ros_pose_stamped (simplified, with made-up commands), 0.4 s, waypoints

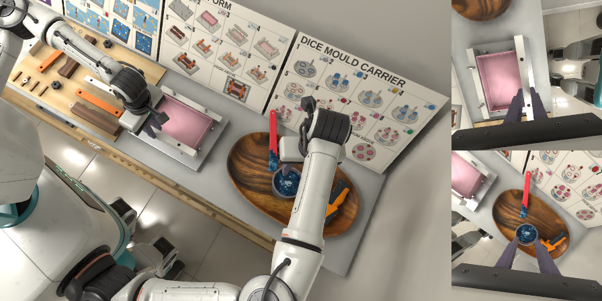R 515 -363 212, 0 0 -100, 63 -78 0, 45. L 383 37 101, 0 0 -100, -99 -17 0, 19. Base. Camera 239 -361 962, 25 21 -94, 64 -77 0
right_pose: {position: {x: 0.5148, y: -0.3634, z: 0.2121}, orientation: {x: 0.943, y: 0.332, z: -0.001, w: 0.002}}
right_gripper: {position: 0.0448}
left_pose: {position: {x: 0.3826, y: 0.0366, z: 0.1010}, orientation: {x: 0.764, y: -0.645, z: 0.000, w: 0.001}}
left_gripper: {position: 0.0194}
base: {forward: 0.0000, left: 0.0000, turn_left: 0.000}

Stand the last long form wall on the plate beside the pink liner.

left_pose: {position: {x: 0.3820, y: 0.0374, z: 0.0970}, orientation: {x: 0.765, y: -0.644, z: 0.001, w: 0.001}}
left_gripper: {position: 0.0004}
